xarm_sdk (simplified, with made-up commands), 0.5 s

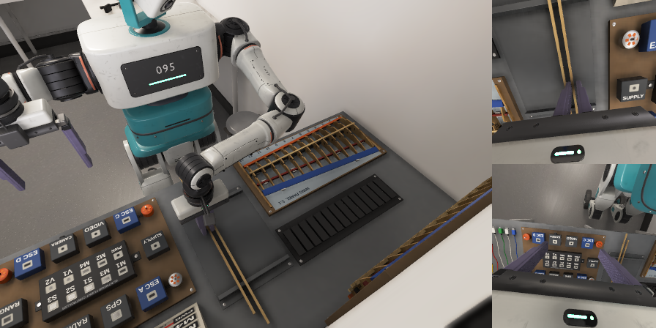R 270 -316 1052, 0 0 -100, 0 100 0, 128. L 443 -45 832, 0 0 -100, 5 -100 0, 13. Base. Camera 799 -117 1535, -56 30 -77, 47 88 1
right.set_servo_cartesian([269.5, -315.8, 1051.6, 180.0, 0.0, 180.0])
right.set_gripper_position(850)
left.set_servo_cartesian([443.3, -44.9, 832.0, 180.0, 0.1, 2.7])
left.set_gripper_position(85)
base.move(0.0, 0.0, 0.0)

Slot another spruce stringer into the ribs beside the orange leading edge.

left.set_servo_cartesian([443.0, -45.6, 832.0, 180.0, 0.1, 2.7])
left.set_gripper_position(0)
base.move(0.1, 0.0, 0.0)
